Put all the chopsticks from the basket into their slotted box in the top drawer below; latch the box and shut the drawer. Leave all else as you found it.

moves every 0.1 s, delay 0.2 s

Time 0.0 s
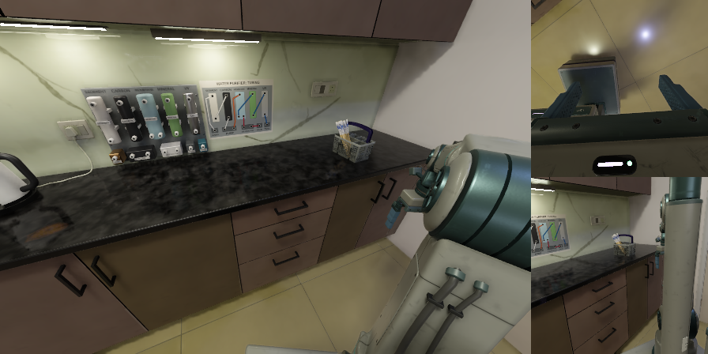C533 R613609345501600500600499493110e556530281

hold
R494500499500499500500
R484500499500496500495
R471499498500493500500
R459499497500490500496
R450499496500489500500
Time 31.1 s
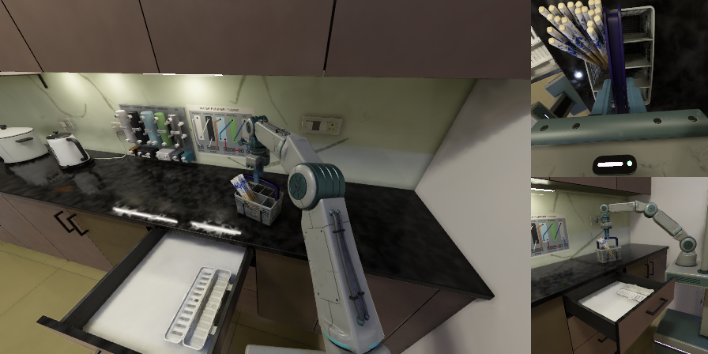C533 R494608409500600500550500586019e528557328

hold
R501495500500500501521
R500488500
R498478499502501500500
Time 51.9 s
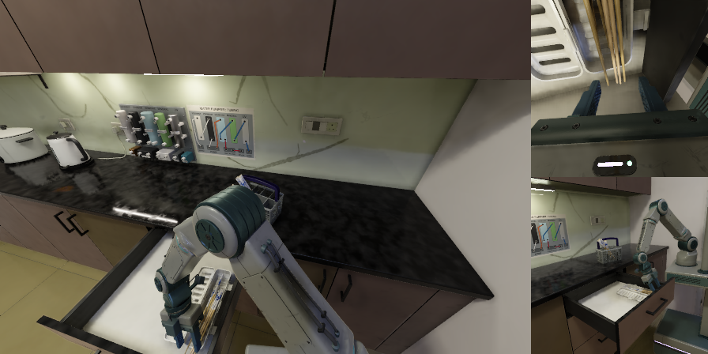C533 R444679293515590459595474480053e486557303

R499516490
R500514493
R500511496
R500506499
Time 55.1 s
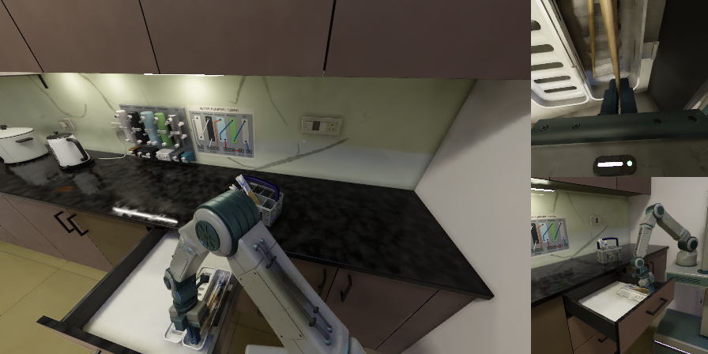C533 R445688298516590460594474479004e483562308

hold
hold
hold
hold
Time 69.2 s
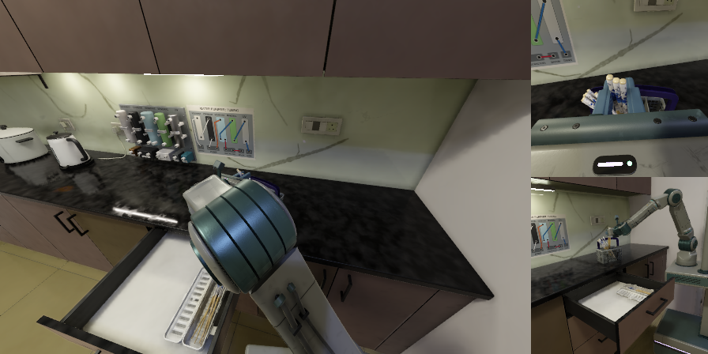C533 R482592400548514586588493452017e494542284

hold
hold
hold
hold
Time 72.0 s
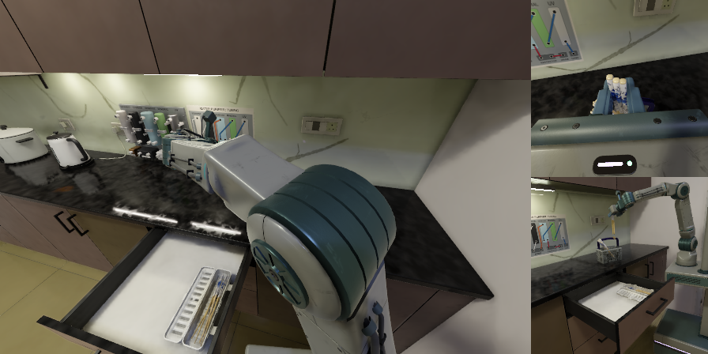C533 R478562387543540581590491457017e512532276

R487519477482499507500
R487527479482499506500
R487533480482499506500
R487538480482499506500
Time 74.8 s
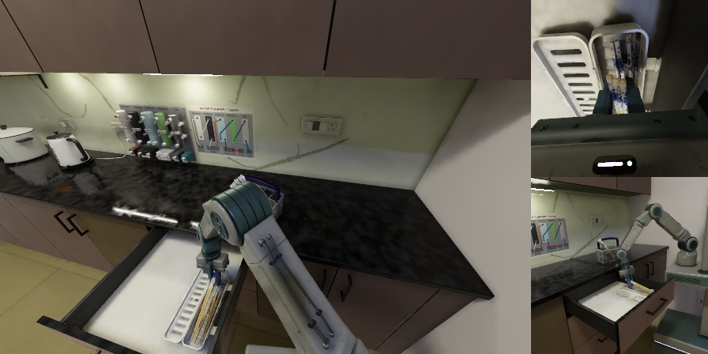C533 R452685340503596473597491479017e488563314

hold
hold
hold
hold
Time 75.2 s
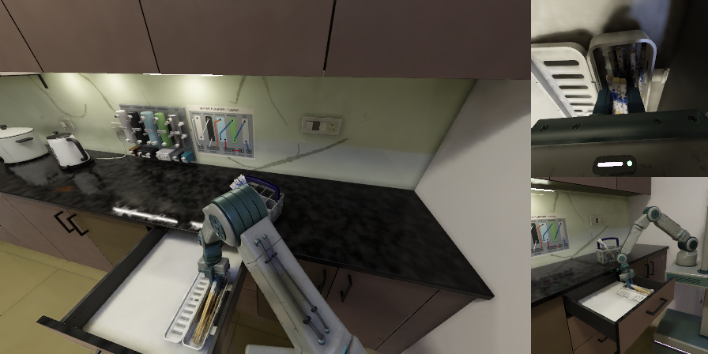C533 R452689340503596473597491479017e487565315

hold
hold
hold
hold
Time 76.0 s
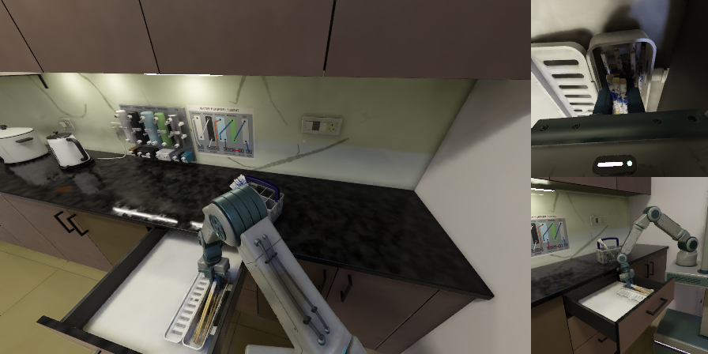C533 R452689340503596473597491479017e487565315

hold
hold
R500496500
R500489500
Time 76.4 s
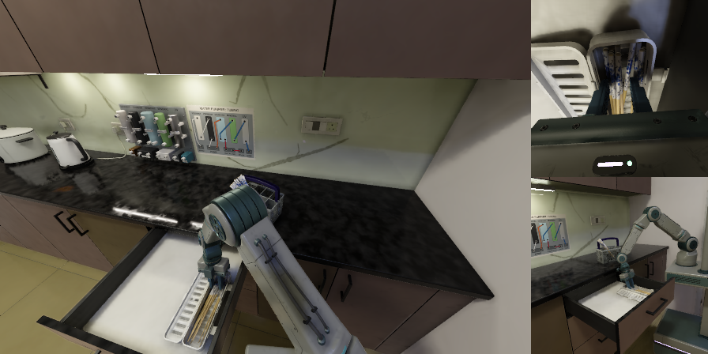C533 R452689340503596473597491479029e487565315

R500478500500500500503
R500467500500500500506
R501457503503499498500
R502452507506498496504
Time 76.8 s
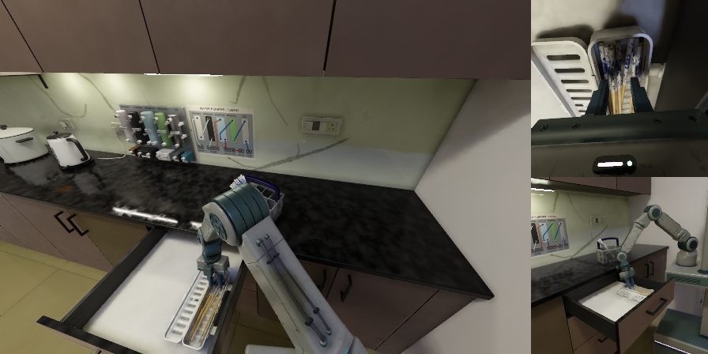C533 R452684340503596473597491479032e488562313

R502458511510497493500
R503468515514497491504
R503475516516497490500
R503477516516496490503
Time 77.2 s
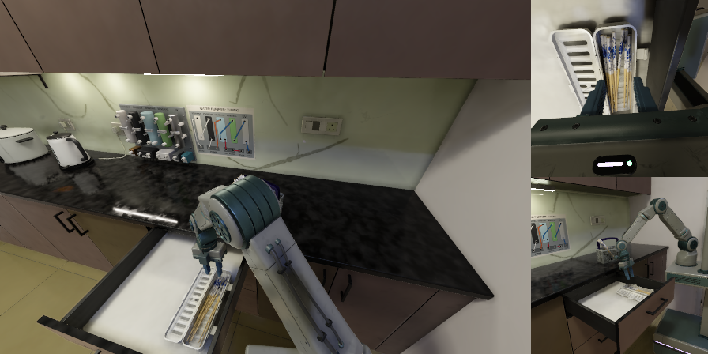C533 R452666343508598481597488480039e491552304

R504477516516496489500
R504477517517496489504
R503476516517496490500
R503475516516496490504
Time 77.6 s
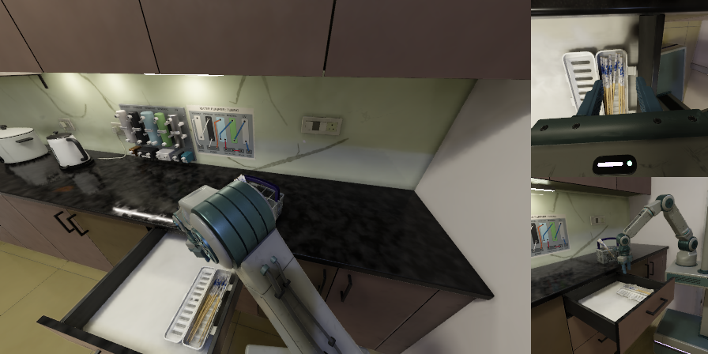C533 R454654350525596508595477481050e488548291

R503475516516496490500
R503475517517496489504
R503475516517496489500
R503475516516497490503
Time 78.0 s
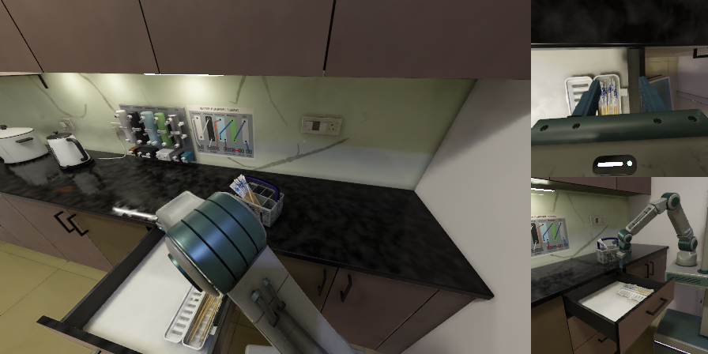C533 R455645356536589529593469480054e485548285

R503474516516497490500
R503474516517496490504
R502474515517496489500
R502474515516496489504
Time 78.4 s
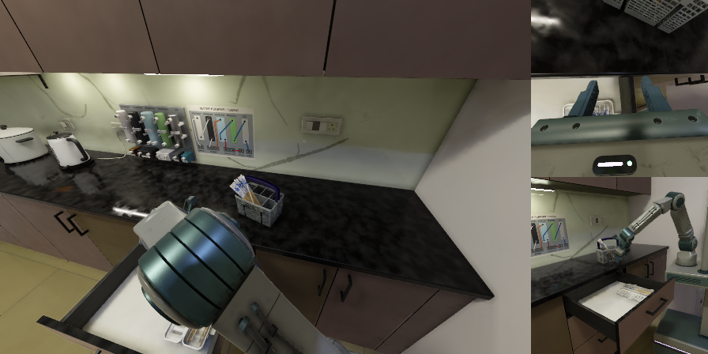C533 R456634363546573550589461476061e482548279

R502474516516496490500
R504474516516496490500
R508477520517496490500
R512482526517497490500
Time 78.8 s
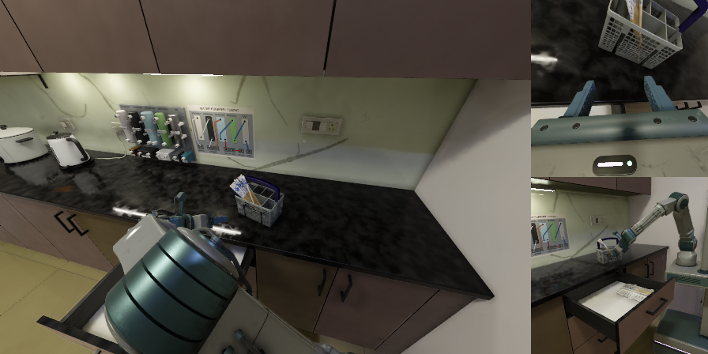C533 R457623370552552568584454471069e478550273

R516488531515497490500
R518492532514497491500
R517495526511497493500
R512498518508498495500
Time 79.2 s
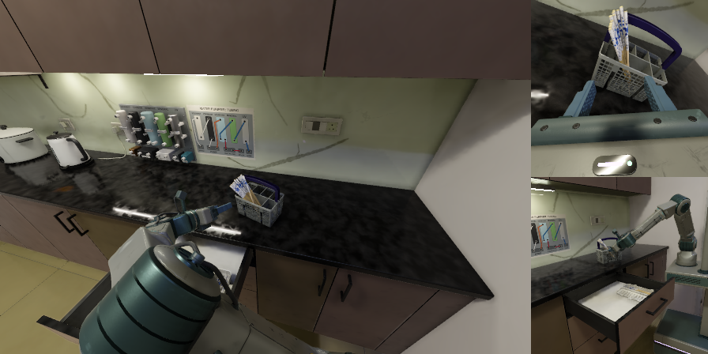C533 R462615382554524581578450463069e471557272

R506499510
hold
hold
hold
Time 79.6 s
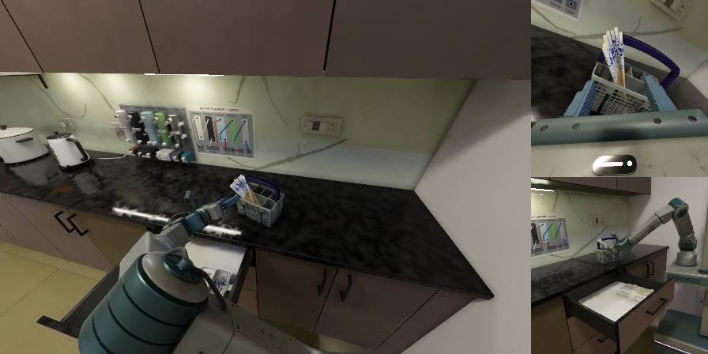C533 R467614389553512584576449459069e468560273

R503501508499500498483
R507501517499501497478
R511501524499501497500
R513501527
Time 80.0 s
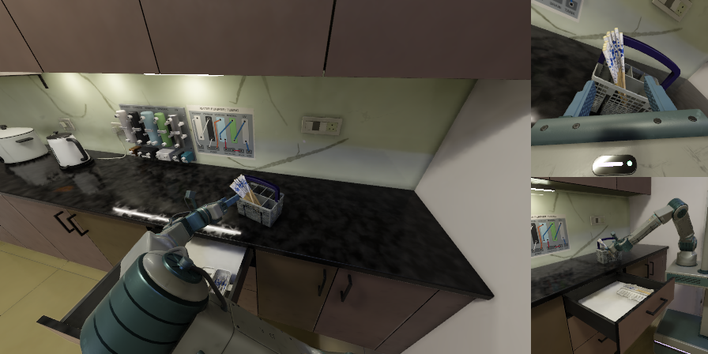C533 R467614391554512583575447459048e468562276

R515500528
R515500527
R513500522500500500500
R510500517500500500460
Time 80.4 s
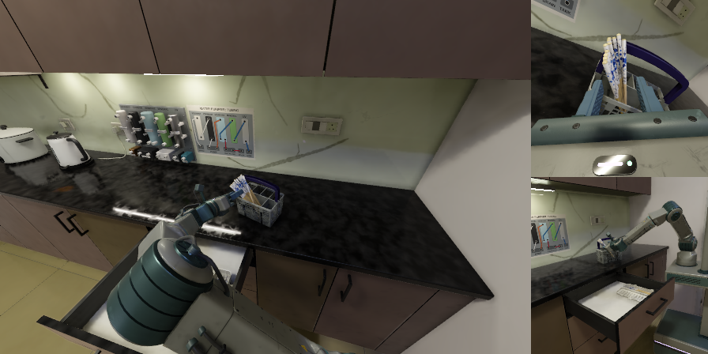C533 R473614402555511583573446459047e468564283

R505500509500500500460
R501499503500500501461
hold
R499499500501500502500
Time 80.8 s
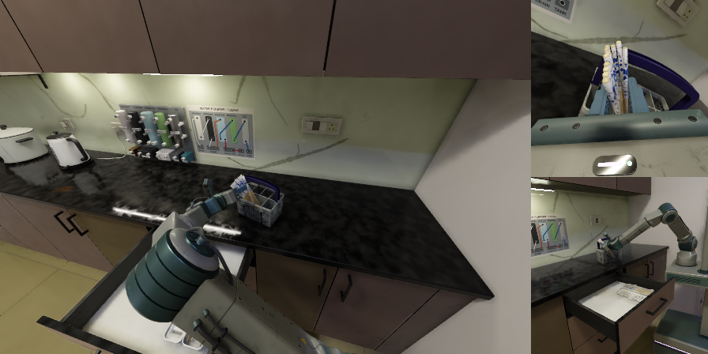C533 R476614408555511583573445459006e468565286

hold
hold
hold
R497493502
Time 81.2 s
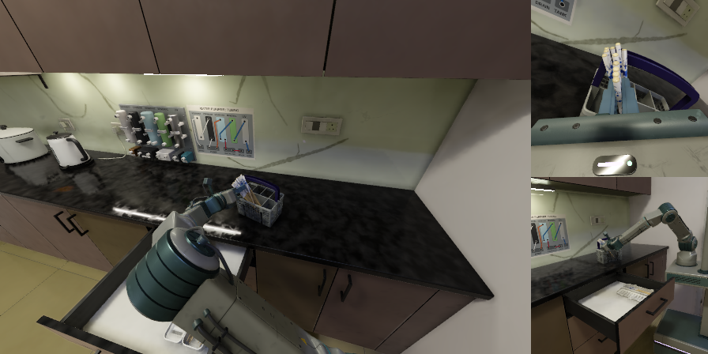C533 R476614408555511583574447458006e468565286

R494484504501500503500
R493474504502500505500
R494468502503500506500
R502470497506500510500
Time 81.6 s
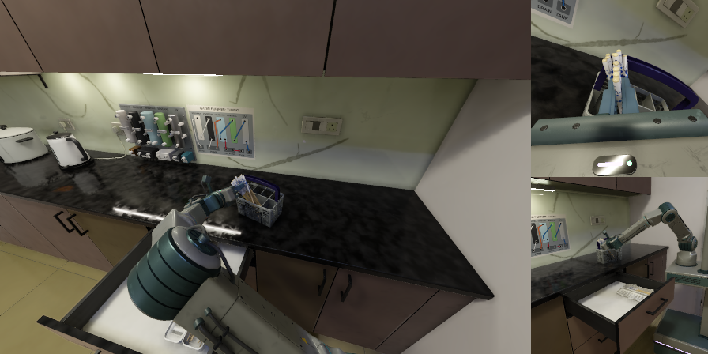C533 R475611409555512583575448458006e469564287

R510476493508500514500
R516480490509500515500e510484482
R517481489509501515500e510484482
R516484489509501514500
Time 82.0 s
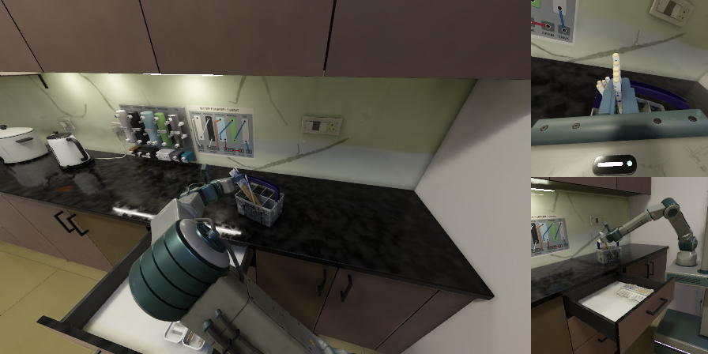C533 R476598407552514584582466454006e475556282

R515487491508501513500
R512490493505500510500
R507493495503500507500
R504496498
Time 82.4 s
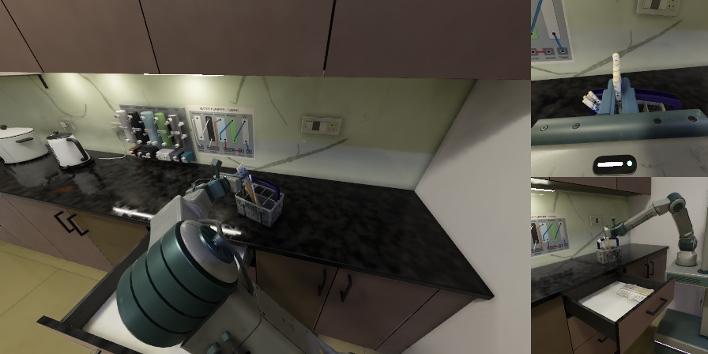C533 R482593404551514585586486451006e478551277

hold
hold
hold
R500499500
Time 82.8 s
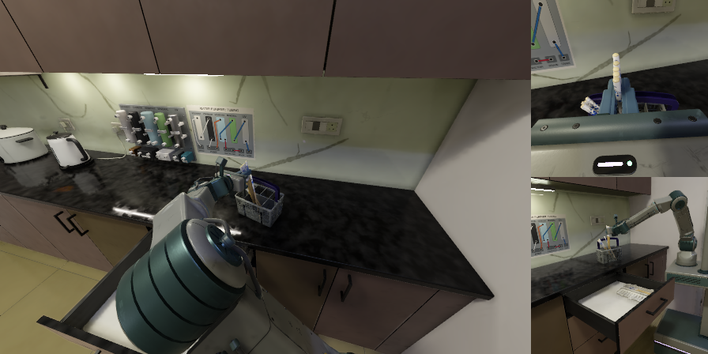C533 R484591402550515586587493451006e480549275

R500490499501500500500
R501479498
R501465496
R502455496500500501500
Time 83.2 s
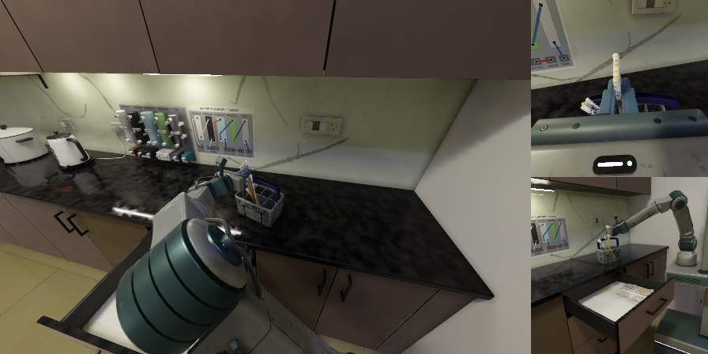C533 R484588402550514586587493451006e482547274

R501448494
R500448491498499502500
R494460484492499504500
R489475478486499506500
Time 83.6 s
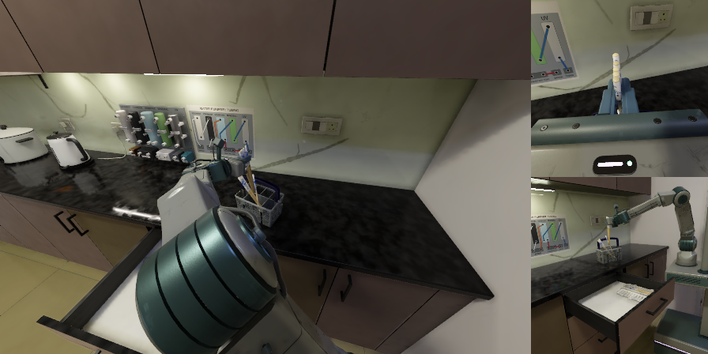C533 R485569400550515586587494451006e493539272

R486490475483499506500
R485501474482498506500
R485508474482498507500
R485513475481499507500
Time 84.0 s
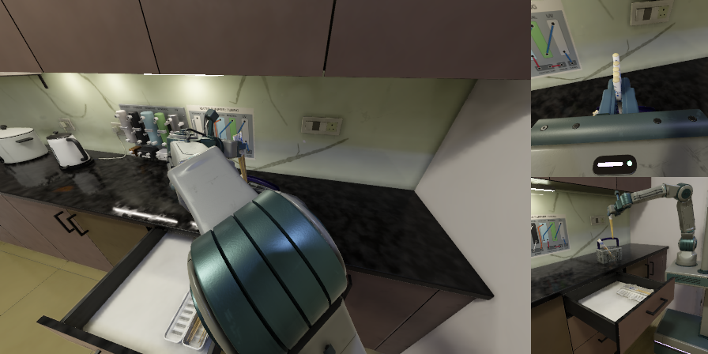C533 R481560392547533582588492453006e501535271

R486520476481499507500
R486527476481499506500
R487535477482499507500
R487541478482499507500
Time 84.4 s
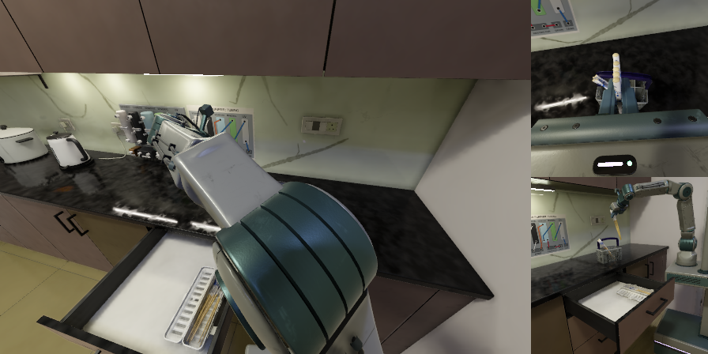C533 R475565381540558571590489458006e506533271

R488544478481499507500
R487545477481499507500
R487545478481499507500
R487545477481499507500
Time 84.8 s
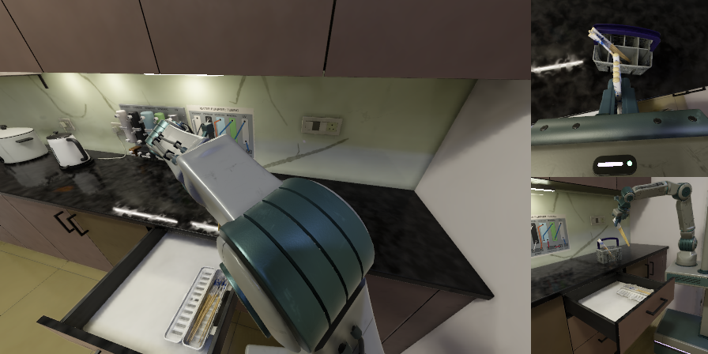C533 R469582372533578554592487463006e506534273

R487545477481499507500
R487546477482498507500e491506508
R488548478482498507500
R488551478483499507500
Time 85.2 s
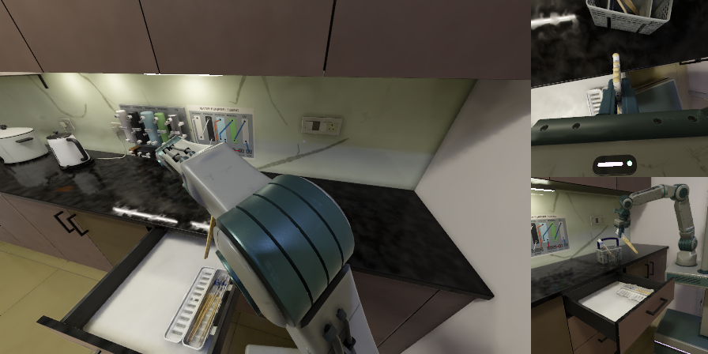C533 R463601362523592531594487468006e503535276

R490553480484499506500
R491554481486499505500
R493554483488499505500
R494554486490500504500
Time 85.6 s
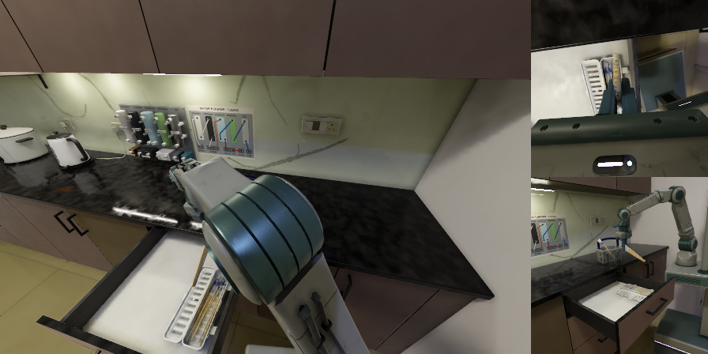C533 R458622353514599507596488473006e499538281

R496555488491500503500
R497556490493500503500
R498555491494499503500e481520517
R498555491495499502500
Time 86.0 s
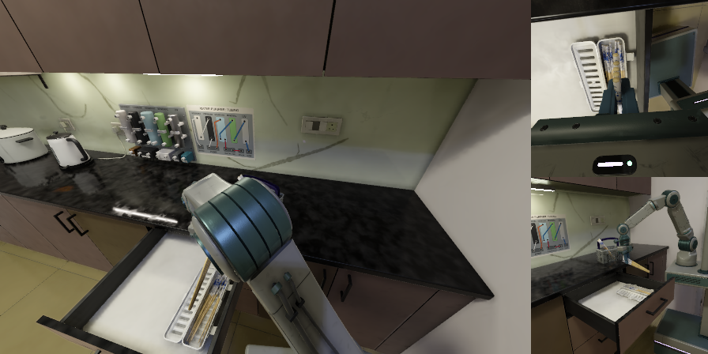C533 R455646347509599492596489476006e493544289

R498555492495500502500
R499553493495500502500
R500545495497500502500
R499537497499500501500
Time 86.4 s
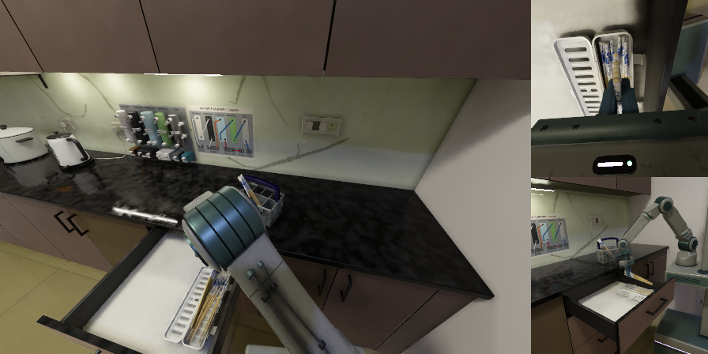C533 R454669343506598483597490477006e485554297

R500527499
R500520500
R500510500
R500503500
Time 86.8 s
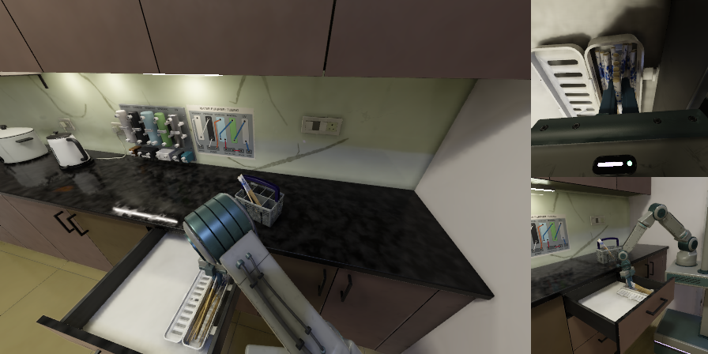C533 R454686342504598480597491478006e480562304

hold
hold
R500500500500500500512
hold
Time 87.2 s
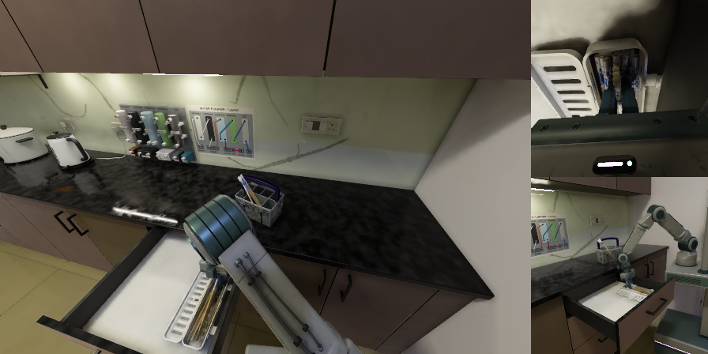C533 R454689342504598480597491478006e479564305

hold
hold
R500498500
R500494500
